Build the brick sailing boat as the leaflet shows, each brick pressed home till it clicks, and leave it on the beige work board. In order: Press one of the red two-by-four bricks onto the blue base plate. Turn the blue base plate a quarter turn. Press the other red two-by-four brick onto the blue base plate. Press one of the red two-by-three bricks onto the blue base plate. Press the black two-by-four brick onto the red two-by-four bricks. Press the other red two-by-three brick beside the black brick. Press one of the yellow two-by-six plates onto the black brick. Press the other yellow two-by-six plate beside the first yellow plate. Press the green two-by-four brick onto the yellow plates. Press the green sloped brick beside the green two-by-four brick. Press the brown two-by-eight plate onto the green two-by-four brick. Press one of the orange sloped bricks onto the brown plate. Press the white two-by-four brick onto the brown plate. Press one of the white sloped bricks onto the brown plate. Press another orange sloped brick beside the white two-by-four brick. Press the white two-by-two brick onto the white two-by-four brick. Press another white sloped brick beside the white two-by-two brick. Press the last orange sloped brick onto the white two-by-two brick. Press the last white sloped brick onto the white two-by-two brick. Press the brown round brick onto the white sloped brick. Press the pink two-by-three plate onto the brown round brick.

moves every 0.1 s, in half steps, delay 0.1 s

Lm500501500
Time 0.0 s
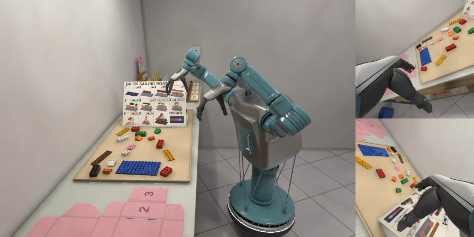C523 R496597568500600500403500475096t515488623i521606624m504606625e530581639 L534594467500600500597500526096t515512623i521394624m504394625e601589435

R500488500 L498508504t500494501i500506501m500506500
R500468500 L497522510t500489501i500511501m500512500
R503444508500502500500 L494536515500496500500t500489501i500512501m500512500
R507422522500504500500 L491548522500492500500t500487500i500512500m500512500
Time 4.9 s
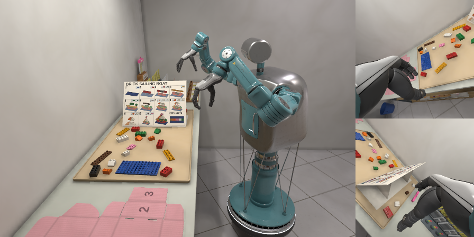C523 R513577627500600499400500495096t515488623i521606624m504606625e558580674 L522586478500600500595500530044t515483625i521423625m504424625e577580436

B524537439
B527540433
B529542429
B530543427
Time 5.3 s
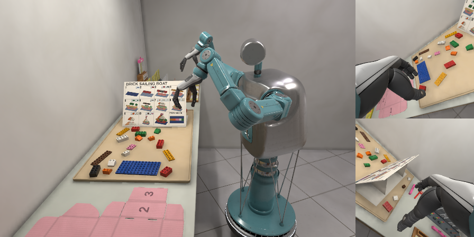C523 R520576631500600500401500514096t515488623i521606624m504606625e574580669 L500586483500600500599500511044t515483625i521423625m504424625e544580432

B529542429
B527539434
B523535441
B519530450
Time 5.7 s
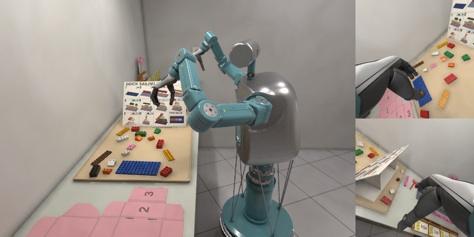C523 R527577634500600500406500535096t515488623i521606624m504606625e588580660 L477586494500600500599500490044t515483625i521423625m504424625e510580434

B515524461
B511516473
B505508486
hold
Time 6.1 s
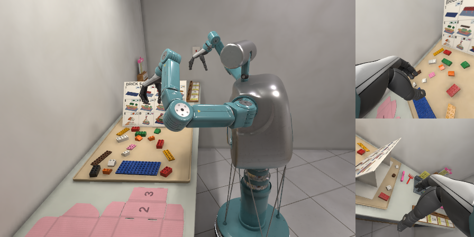C523 R531577635500600500411500545096t515488623i521606624m504606625e594580655 L466586501500600500598500479044t515483625i521423625m504424625e496580437

hold
hold
hold
hold
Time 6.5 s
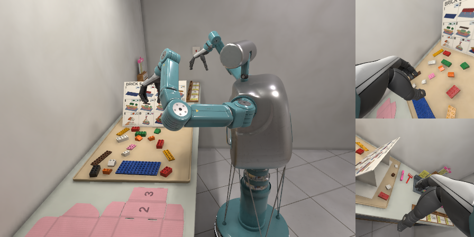C523 R532577635500600500411500545096t515488623i521606624m504606625e594580655 L466586502500600500598500479044t515483625i521423625m504424625e496580437

hold
L501520504e504500492
L503544510500498500500e506504485
L504568515500496500500e509508478
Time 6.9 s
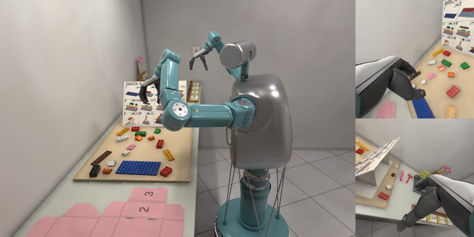C523 R532577635500600500411500545096t515488623i521606624m504606625e594580655 L466589502500600500598500479044t515483625i521423625m504424625e497581435

L505586519500494500500e505518481
L507600522500494500500
L507608525500494500500
L505610526502494499500
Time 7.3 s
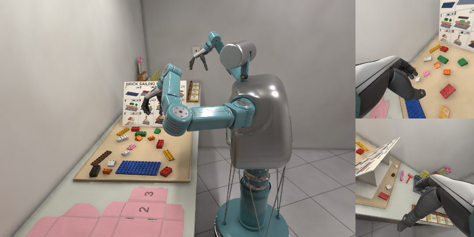C523 R532577635500600500411500545096t515488623i521606624m504606625e593580655 L467609507499600500599500483044t515483625i521423625m504424625e496587434

L507608525502494499500
L506598521500494500500
L505586519500494500500e495534514
L504566515
